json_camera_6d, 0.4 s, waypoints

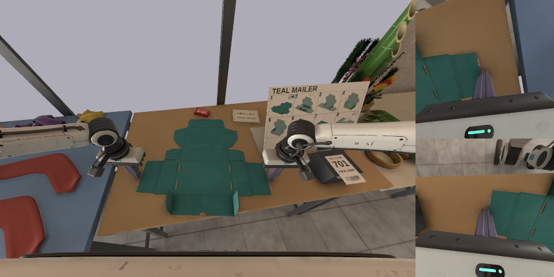R 254 156 560, 4 64 76, -100 1 5, 0. L -288 149 567, -4 64 77, -100 -4 -2, 0. Base. Head 0 50. Camera 542, 0 -64 -77
{"right": {"position": [0.254, 0.156, 0.560], "rotation": [-0.022, 0.765, -0.643, -0.999, 0.010, 0.046], "gripper": 0.000}, "left": {"position": [-0.288, 0.149, 0.567], "rotation": [-0.018, 0.765, -0.643, -0.999, -0.041, -0.021], "gripper": 0.000}, "base": [0.000, 0.000, 0.000], "head": [0.001, 0.873]}

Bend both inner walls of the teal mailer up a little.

{"right": {"position": [0.249, 0.149, 0.551], "rotation": [-0.017, 0.765, -0.644, -0.999, 0.007, 0.035], "gripper": 0.000}, "left": {"position": [-0.282, 0.141, 0.557], "rotation": [-0.020, 0.765, -0.644, -0.999, -0.036, -0.011], "gripper": 0.000}, "base": [0.000, 0.000, 0.000], "head": [0.003, 0.872]}
